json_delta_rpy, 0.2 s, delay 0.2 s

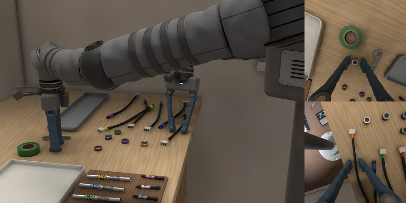R 459 -91 797, -6 25 -97, 97 24 0, 22. L 683 216 795, 0 0 -100, 64 -77 0, 34. Camera -199 946 1295, 56 -76 -32, -81 -59 -1

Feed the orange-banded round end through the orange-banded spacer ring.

{"right": {"position": {"x": -0.1, "y": 0.3, "z": -0.6}, "rotation": {"roll": 0.0, "pitch": -0.1, "yaw": 0.1}, "grip": 0.00}, "left": {"grip": 0.00}}
